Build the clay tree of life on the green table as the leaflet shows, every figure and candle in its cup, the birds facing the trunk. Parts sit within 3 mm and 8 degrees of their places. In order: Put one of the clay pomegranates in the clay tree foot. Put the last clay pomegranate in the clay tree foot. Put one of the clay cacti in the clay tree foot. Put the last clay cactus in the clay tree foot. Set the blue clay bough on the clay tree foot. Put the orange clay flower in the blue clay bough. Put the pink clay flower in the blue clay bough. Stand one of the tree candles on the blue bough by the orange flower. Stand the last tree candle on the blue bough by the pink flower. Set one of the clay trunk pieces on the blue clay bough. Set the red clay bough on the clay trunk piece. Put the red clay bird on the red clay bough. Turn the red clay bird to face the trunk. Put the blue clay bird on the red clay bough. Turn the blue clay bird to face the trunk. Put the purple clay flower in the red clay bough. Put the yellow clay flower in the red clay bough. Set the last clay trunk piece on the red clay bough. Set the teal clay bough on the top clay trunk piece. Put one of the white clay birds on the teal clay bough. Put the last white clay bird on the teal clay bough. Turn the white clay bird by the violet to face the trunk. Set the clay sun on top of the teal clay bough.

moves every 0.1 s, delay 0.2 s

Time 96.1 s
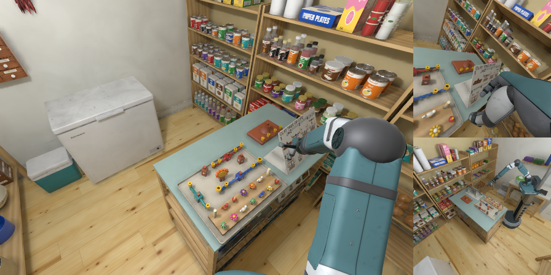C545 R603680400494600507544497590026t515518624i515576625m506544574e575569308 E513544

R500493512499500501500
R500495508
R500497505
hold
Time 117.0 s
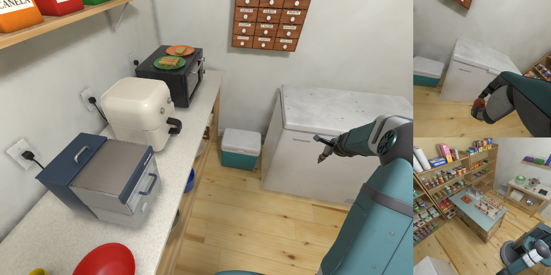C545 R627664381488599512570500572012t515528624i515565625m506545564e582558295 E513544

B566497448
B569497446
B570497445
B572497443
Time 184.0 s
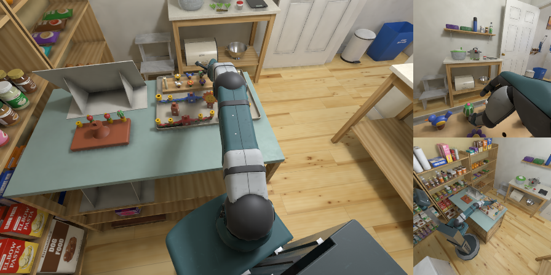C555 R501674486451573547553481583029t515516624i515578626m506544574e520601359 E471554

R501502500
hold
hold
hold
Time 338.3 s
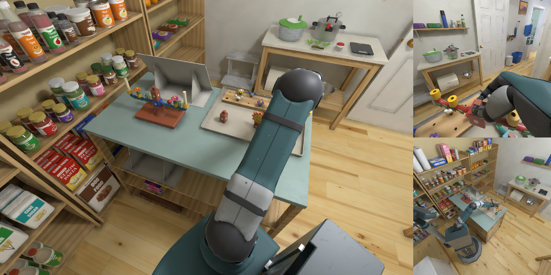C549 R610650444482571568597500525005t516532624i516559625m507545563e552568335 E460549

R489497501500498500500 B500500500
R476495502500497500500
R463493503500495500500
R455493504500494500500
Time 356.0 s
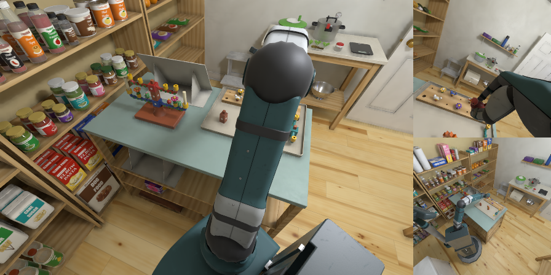C549 R568613434491595529557481580009t515526624i516556626m506545564e530546314 E460549

hold
B500500502
B500500509
B500500520
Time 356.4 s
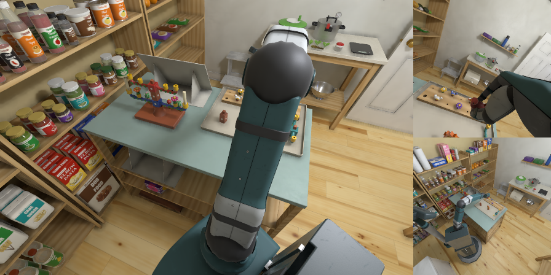C549 R568613434491595529557481580009t516526625i516556626m506544567e530546313 E460549

B500500531
R499499500 B500500540
R499499500500500500500 B500500549
R499500501 B500500557
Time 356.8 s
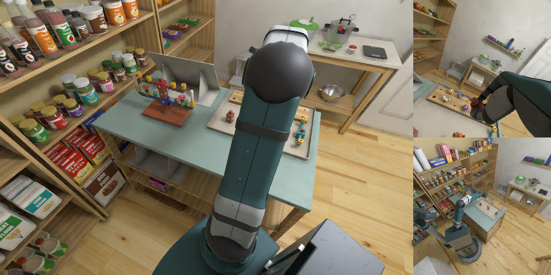C549 R568613434491595529557481580009t516526625i516556626m506544567e531546313 E460549

B500500564
R499500500 B500500571
B500500576
B500500579
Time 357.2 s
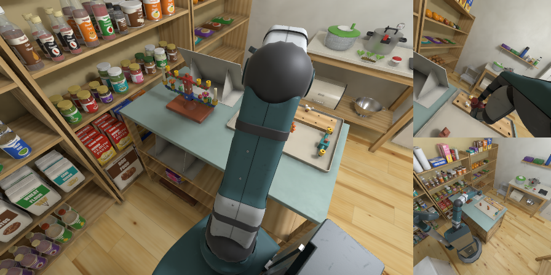C549 R568613434491595529557481580009t516526625i516556626m506544567e530546314 E460549

B500500581
B500500582
B500500582
Rt499506499m500500501 B500500581
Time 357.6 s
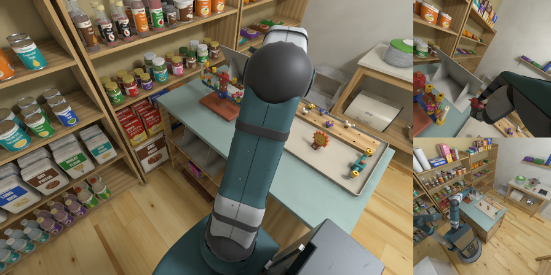C549 R568613434491595529557481580009t516526625i516556626m506544567e531546313 E460549

B500500578
B500500573
B500500567
B500500560
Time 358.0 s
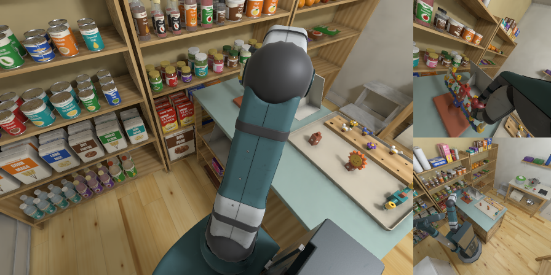C549 R568613434491595529557481580009t515526625i516556626m506544567e530546313 E460549

B500500553
R500500500 B500500544
B500500535
R501500500 B500500525
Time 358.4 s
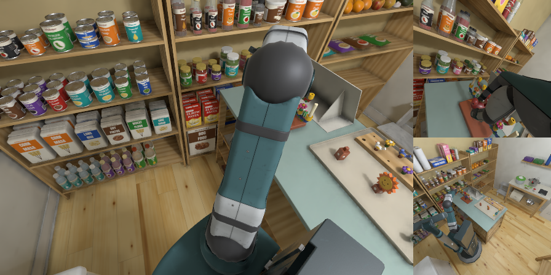C549 R568613434491595529557481580009t515526625i516556626m506544568e530546313 E460549

B500500514
R501500500 B501500503
B507500493
B515500482
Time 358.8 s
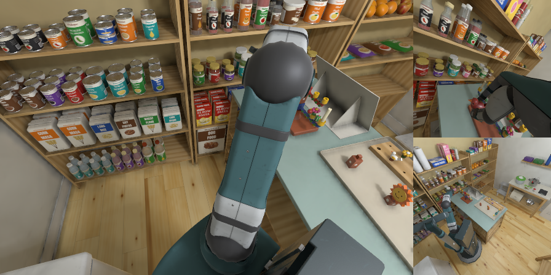C549 R568613434491595529557481580009t515526625i516556626m506544568e530546313 E460549

B525499471
R500500501 B534499461
B542498452
B549497444
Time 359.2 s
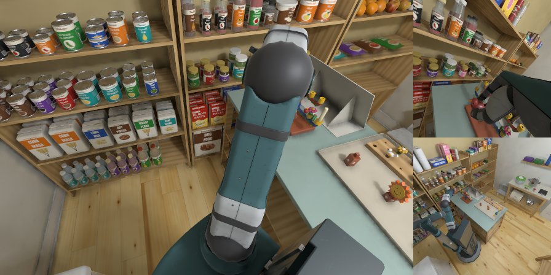C549 R568613434491595529557481580009t515526625i516556626m506544568e530546312 E460549

B555497437
R500501501 B561496432
B566496426
B569495422
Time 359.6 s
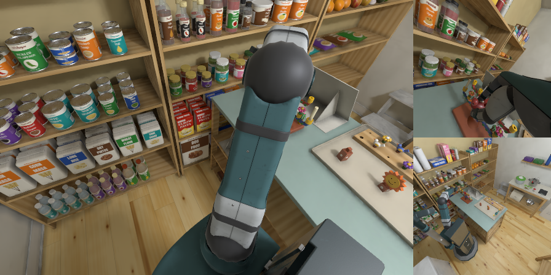C549 R569613434491595529557481580009t515526625i516556626m506544568e530546314 E460549

R501500501 B571495420
B572494419
B571495420
B569495423
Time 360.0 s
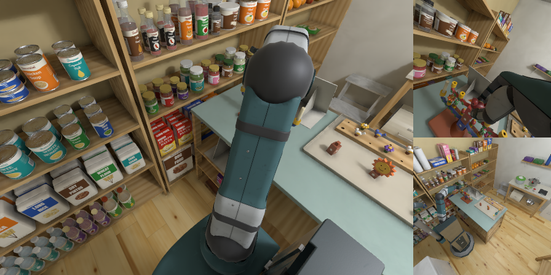C549 R569613434491595529557481580009t515526625i516556626m506544568e531546311 E460549

Rt501506499 B566495426
B563495429
B557496436
B551497444
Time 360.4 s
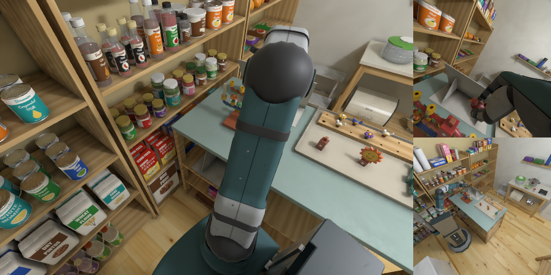C549 R569613433491595529557481580009t515526625i516556626m506544568e531546311 E460549

R501500499 B544497452
B536498460
R500500500 B527498471
R500499499 B518499481
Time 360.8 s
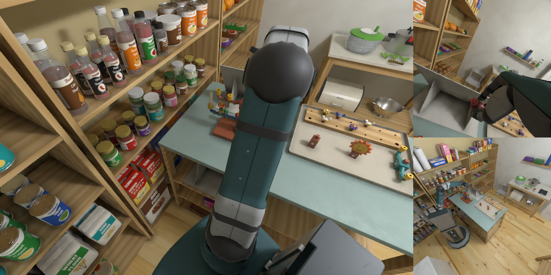C549 R569613434491595529557481580009t515526625i516556626m506544568e530546313 E460549

B509499491
R499499499
hold
hold
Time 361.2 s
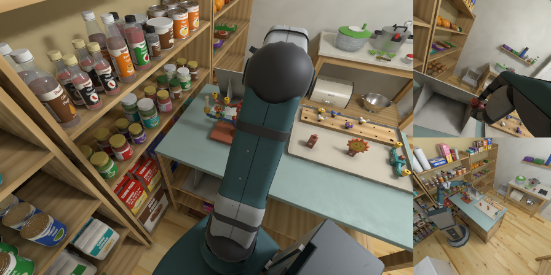C549 R569613434491595529557481580009t515526625i516556626m506544568e530546313 E460549

R500500500
hold
hold
hold
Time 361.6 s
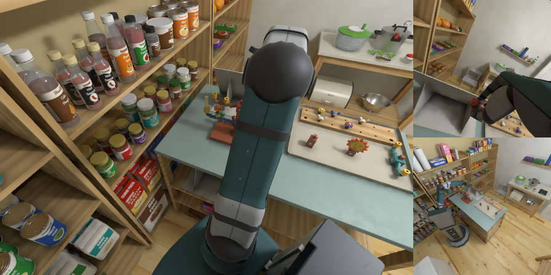C549 R568613434491595529557481580009t515526625i516556626m506544568e530546313 E460549

hold
hold
R490501500499498500500 B500500500
R478503500499496501500
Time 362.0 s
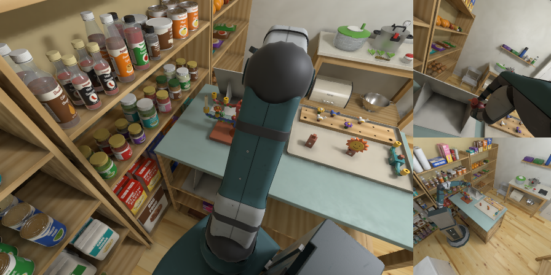C549 R568613434491595529557481580009t515526625i516556626m506544568e530546313 E460549

R467505500498495501500
R459506500498493501500
R453507501497492501500
R450508501497492502500
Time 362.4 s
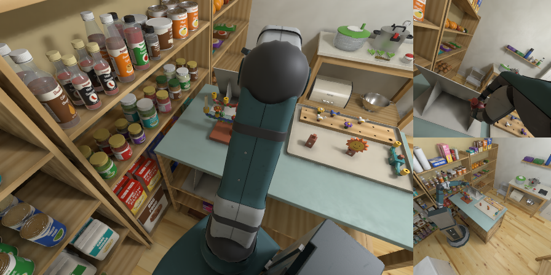C549 R558615433488596526552483584009t515526625i516556626m506544568e528546313 E460549

R449508501497492502500
R448508501497491501500t501507499i501493498
R449509500496491501500t501508499i501492498m500500499
R451509500497491501500t501509498m500500498
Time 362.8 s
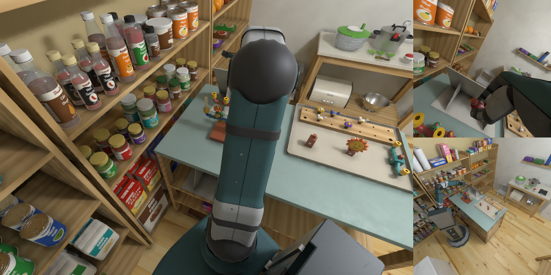C549 R538618434484596521542487590009t515526625i516556626m506544568e524545312 E460549

R457508501497493501500i502491497
R464507501498494501500m500501498
R473506501498495501500m500501498
R482506500i501492497
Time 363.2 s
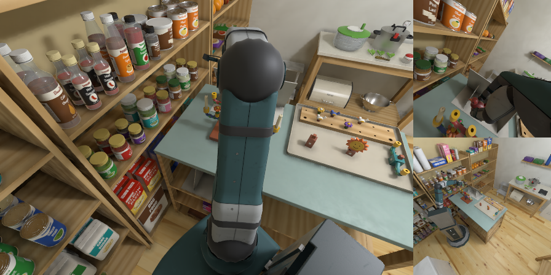C549 R519622433481597514531492595008t515526625i516556626m506544566e520545314 E460549

R490506500t500505499i500494498m500499500
R495506500500499500500m500499502
R498504500
R500503500t500506499m500500502
